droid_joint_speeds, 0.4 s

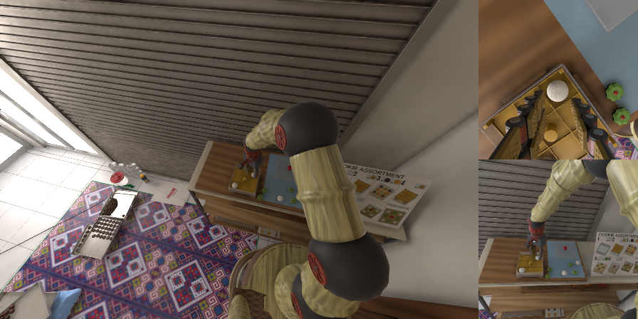R joints -24 18 36 93 -8 31 70, 527 191 101, 5 -4 -100, -63 -77 0, 35. Torso joints 301. Base. Camera 36 184 945, 56 9 -83, 15 -99 -1

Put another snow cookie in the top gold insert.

[0.29, -0.17, 0.00, 0.17, 0.06, -0.02, -0.74, 0.71, 0.000, 0.000, 0.000, 0.000]
